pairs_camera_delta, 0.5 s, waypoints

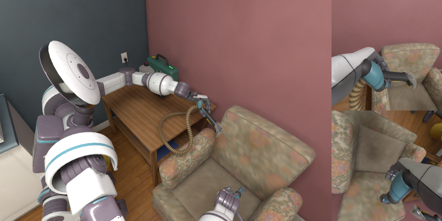R 379 431 932, 78 -14 61, -48 49 73, 62, tips 21 17 154, 29 99 155, 6 100 155. L 276 15 1180, 37 89 28, -70 46 -54, 25, tips 21 -32 153, 29 -80 154, 6 -76 154. Base. Camera 1797, 0 -73 -68

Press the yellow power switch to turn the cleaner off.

R: position x=-2 y=-3 z=+0 rotation rx=-0.2 ry=+0.2 rz=-0.1 grip=+1 thumb thumb_x=+0 thumb_y=+0 thumb_z=+0 index index_x=+0 index_y=+0 index_z=+0 middle middle_x=+0 middle_y=+0 middle_z=+0 | L: position x=-3 y=-2 z=+0 rotation rx=+0.6 ry=+0.1 rz=-0.4 grip=-14 thumb thumb_x=+4 thumb_y=-35 thumb_z=-12 index index_x=+0 index_y=+23 index_z=-9 middle middle_x=+1 middle_y=+8 middle_z=-3 | base forward=-43 left=+63 turn_left=+7.6
